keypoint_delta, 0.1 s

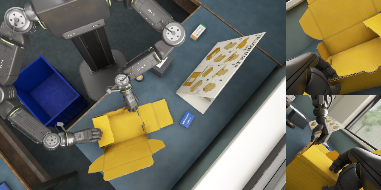R -225 958 68, 45 89 8, 87 -46 20, 34, tips 12 16 105, 17 61 105, 3 65 107, -11 63 102, -24 65 92. L -68 984 197, -14 98 -15, -60 4 80, 6, tips 11 -29 102, 17 -47 104, 4 -48 104, -11 -51 103, -23 -54 92. Base. Camera 1045, 1 96 26, 100 -1 0

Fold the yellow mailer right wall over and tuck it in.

R501508499508495504482510497t500500500i500493499m500492499l500500500 L499503499496500504502500496t502504501i501497501m500502499r500501499l500501500 B500500500
